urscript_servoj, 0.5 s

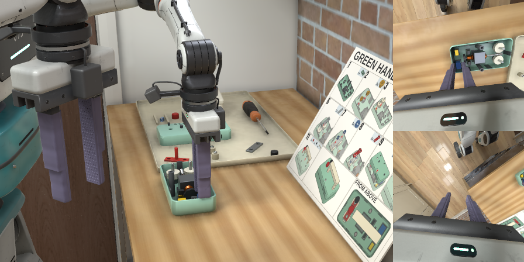R joints 148 74 -123 124 -65 101 -101, 323 -331 236, 0 0 -100, 52 85 0, 49. L joints 100 15 -111 90 100 -72 88, 457 34 47, 0 0 -100, -26 97 0, 20. Torso joints 383. Base. Camera 529 -1031 574, -7 93 -36, 100 6 -3
servoj([2.5843, 1.2913, -2.1513, 2.1605, -1.1366, 1.7694, -1.7578]) # right
rq_move(158) # right
servoj([1.7486, 0.2547, -1.9332, 1.5771, 1.7480, -1.2556, 1.5278]) # left
rq_move(214) # left
set_torso([0.383])
set_base([0.000, 0.000, 0.0000])

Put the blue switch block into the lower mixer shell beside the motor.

servoj([2.5841, 1.2902, -2.1511, 2.1599, -1.1361, 1.7692, -1.7576]) # right
servoj([1.7955, 0.2907, -1.8958, 1.5929, 1.7865, -1.3112, 1.5208]) # left
set_base([0.000, 0.000, 0.0004])
